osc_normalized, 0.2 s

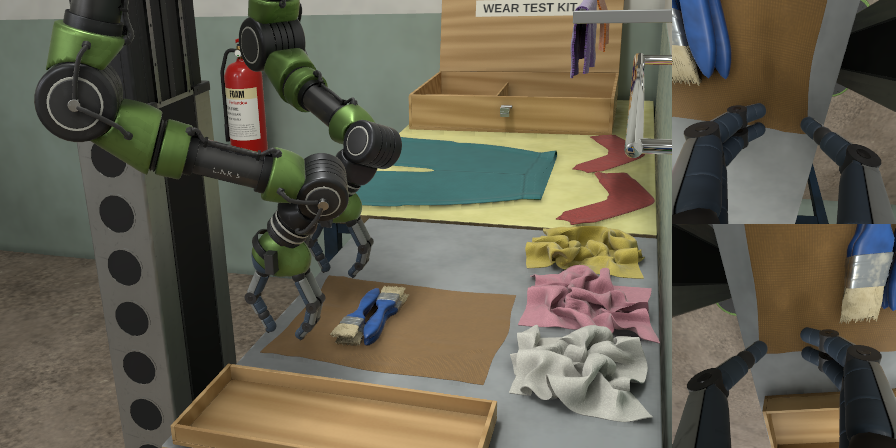R 167 -140 839, 0 0 -100, 100 0 0, 36, tips 0 -27 145, 12 26 147, -12 26 147. L 172 101 839, 0 1 -100, -100 1 0, 37, tips 0 27 145, 12 -27 146, -12 -27 147. Base. Camera 628 -1185 1405, -32 89 -34, 95 32 -5

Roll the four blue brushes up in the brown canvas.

[0.001, 0.001, -0.013, 0.000, 0.000, 0.000, 0.47, 0.000, -0.009, 0.008, 0.000, 0.013, 0.003, 0.000, 0.000, 0.000, 0.000, 0.000, -0.010, 0.000, 0.000, 0.000, 0.47, 0.000, 0.000, 0.000, 0.000, 0.012, 0.002, 0.000, 0.010, 0.002, 0.000, 0.000, 0.000]
